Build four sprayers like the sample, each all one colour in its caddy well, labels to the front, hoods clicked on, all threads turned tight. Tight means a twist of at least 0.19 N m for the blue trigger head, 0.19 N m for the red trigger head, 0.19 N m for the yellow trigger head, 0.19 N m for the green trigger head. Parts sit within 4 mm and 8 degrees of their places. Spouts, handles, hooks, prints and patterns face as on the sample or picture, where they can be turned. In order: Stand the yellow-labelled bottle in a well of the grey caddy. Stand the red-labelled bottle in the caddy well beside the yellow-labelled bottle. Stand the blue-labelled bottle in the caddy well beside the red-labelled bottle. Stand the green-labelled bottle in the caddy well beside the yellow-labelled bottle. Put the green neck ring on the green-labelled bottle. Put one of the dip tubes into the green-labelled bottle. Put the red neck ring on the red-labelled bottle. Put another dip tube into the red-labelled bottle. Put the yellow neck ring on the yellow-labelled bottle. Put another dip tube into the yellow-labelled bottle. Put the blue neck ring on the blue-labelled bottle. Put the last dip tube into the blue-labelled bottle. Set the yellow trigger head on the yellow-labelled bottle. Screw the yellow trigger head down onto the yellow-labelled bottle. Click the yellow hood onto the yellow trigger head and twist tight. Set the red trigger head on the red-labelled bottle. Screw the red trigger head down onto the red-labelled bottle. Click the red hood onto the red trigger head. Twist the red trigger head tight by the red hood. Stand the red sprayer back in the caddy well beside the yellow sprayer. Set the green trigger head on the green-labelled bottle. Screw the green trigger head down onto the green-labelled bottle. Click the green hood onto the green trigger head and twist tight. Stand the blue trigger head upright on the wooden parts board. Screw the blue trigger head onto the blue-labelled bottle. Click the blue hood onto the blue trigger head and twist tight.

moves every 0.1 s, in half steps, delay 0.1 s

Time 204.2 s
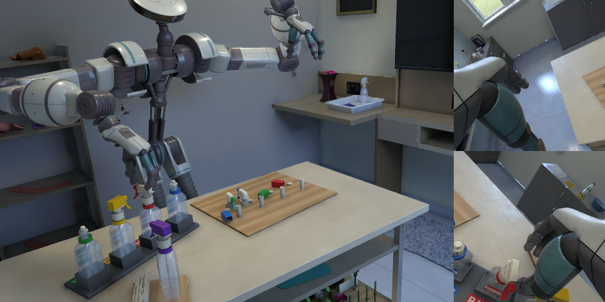C518 R425604527501600500580499440053t522521654i533594654m509594654e303545595 L572546692500600500433500574119t521514652i530370654m506370654e570559802

hold
hold
hold
R514492512500492500500t500503500i500499500m500498500
R531486529500486500500t500502499i501500500m500499500
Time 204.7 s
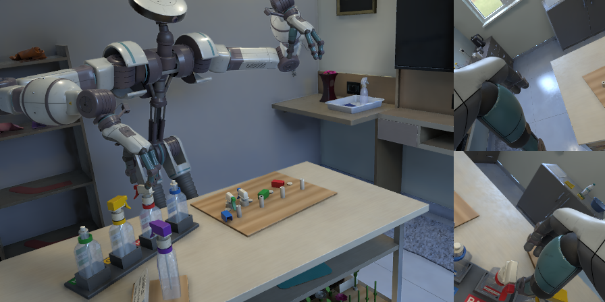C518 R426604527501600500580499440052t522522654i533594654m509594654e303546595 L572546692500600500433500574119t521514652i530370654m506370654e570559802

R553494545500476500500t500508499i500497500m500497500
R569506560500470500500t500501500i500499500m500499500
R582520572500464500500e539512469
R588528578500460500500t500507499i500496499m500496499
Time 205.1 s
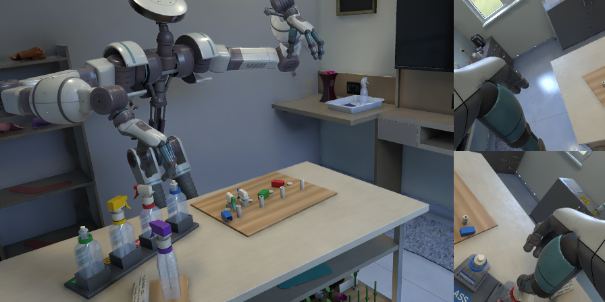C518 R437603538501600499590499456045t522527653i533592654m509592654e307547592 L572546692500600500433500574119t521514652i530370654m506370654e570559802

R590532580502458500500t499500500i500499500m500499500
R590536580502458500500t500502500i500499500m500499500
R590536578502458500500t500496501
R590536578500458500500t500497500
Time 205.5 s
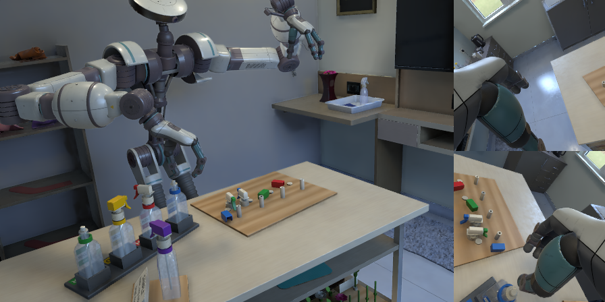C518 R456610554500600500599500485042t521528653i533591654m509590654e319552584 L572546692500600500433500574119t521514652i530370654m506370654e570559802

R588538578500458498500t500498500e577530464
R588540578502458498500e585528464
R588540578502458500500
R588544578500458500500
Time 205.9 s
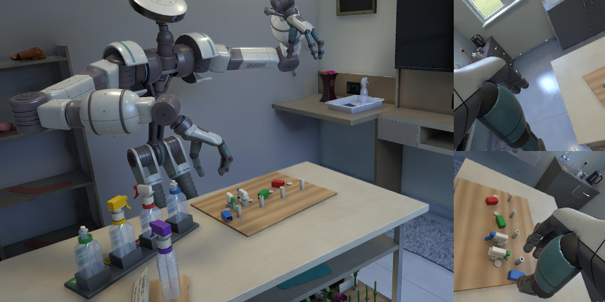C518 R475618571500600500599500515044t521526653i533591654m509590654e335558576 L572546692500600500433500574119t521514652i530370654m506370654e570559802

R590542578500460500500
R588542578500460500500e607538479
R588542578500460500500e610536485
R588544576500460500500e614538491
